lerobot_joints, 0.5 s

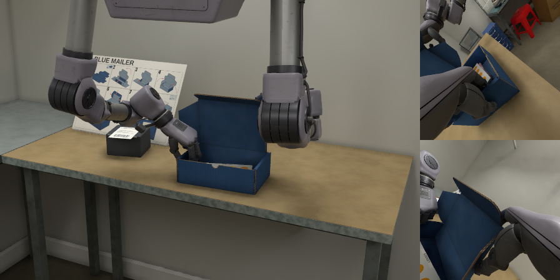R joints -21 6 98 -96 41 92, 385 -96 982, 41 41 -81, 61 53 58, 81, tips 14 -2 124, 25 94 125, 5 94 125, -11 40 66, -27 38 59. L joints -15 7 87 -129 67 70, 307 116 840, 21 -4 -98, 0 100 -4, 4, tips 15 -38 123, 21 -57 125, 5 -57 124, -12 -43 56, -28 -40 51. Torso joints 627. Base. Camera -1052 -482 1415, 88 34 -32, 36 -93 1
{"right_j1.pos": -21.3, "right_j2.pos": 5.7, "right_j3.pos": 98.1, "right_j4.pos": -96.1, "right_j5.pos": 40.8, "right_j6.pos": 91.8, "right_grip.pos": 85, "right_thumb_x.pos": 13.7, "right_thumb_y.pos": -2.4, "right_thumb_z.pos": 124.4, "right_index_x.pos": 24.8, "right_index_y.pos": 94.0, "right_index_z.pos": 125.1, "right_middle_x.pos": 5.0, "right_middle_y.pos": 94.1, "right_middle_z.pos": 124.9, "right_ring_x.pos": -11.3, "right_ring_y.pos": 40.5, "right_ring_z.pos": 65.9, "right_little_x.pos": -27.0, "right_little_y.pos": 37.5, "right_little_z.pos": 59.3, "left_j1.pos": -14.8, "left_j2.pos": 7.4, "left_j3.pos": 86.9, "left_j4.pos": -129.1, "left_j5.pos": 67.2, "left_j6.pos": 69.7, "left_grip.pos": 4, "left_thumb_x.pos": 14.9, "left_thumb_y.pos": -38.5, "left_thumb_z.pos": 123.5, "left_index_x.pos": 21.3, "left_index_y.pos": -57.1, "left_index_z.pos": 124.6, "left_middle_x.pos": 5.0, "left_middle_y.pos": -57.3, "left_middle_z.pos": 123.8, "left_ring_x.pos": -11.8, "left_ring_y.pos": -43.4, "left_ring_z.pos": 56.1, "left_little_x.pos": -27.8, "left_little_y.pos": -40.2, "left_little_z.pos": 50.9, "t1.pos": 627.4, "forward.pos": 0.0, "left.pos": 0.0, "turn_left.pos": 0.0}

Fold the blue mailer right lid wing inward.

{"right_j1.pos": -20.8, "right_j2.pos": 8.6, "right_j3.pos": 97.5, "right_j4.pos": -92.9, "right_j5.pos": 40.5, "right_j6.pos": 91.8, "right_grip.pos": 81, "right_thumb_x.pos": 18.3, "right_thumb_y.pos": 1.7, "right_thumb_z.pos": 124.8, "right_index_x.pos": 24.8, "right_index_y.pos": 94.2, "right_index_z.pos": 125.0, "right_middle_x.pos": 5.0, "right_middle_y.pos": 94.3, "right_middle_z.pos": 124.9, "right_ring_x.pos": -11.4, "right_ring_y.pos": 40.4, "right_ring_z.pos": 66.0, "right_little_x.pos": -27.2, "right_little_y.pos": 37.2, "right_little_z.pos": 58.6, "left_j1.pos": -14.6, "left_j2.pos": 7.2, "left_j3.pos": 85.8, "left_j4.pos": -129.2, "left_j5.pos": 66.6, "left_j6.pos": 69.2, "left_grip.pos": 0, "left_thumb_x.pos": 19.3, "left_thumb_y.pos": -60.6, "left_thumb_z.pos": 114.4, "left_index_x.pos": 20.3, "left_index_y.pos": -46.0, "left_index_z.pos": 120.5, "left_middle_x.pos": 5.0, "left_middle_y.pos": -47.2, "left_middle_z.pos": 119.2, "left_ring_x.pos": -11.8, "left_ring_y.pos": -43.5, "left_ring_z.pos": 56.0, "left_little_x.pos": -27.6, "left_little_y.pos": -40.3, "left_little_z.pos": 50.9, "t1.pos": 626.9, "forward.pos": -0.1, "left.pos": -0.1, "turn_left.pos": 0.0}
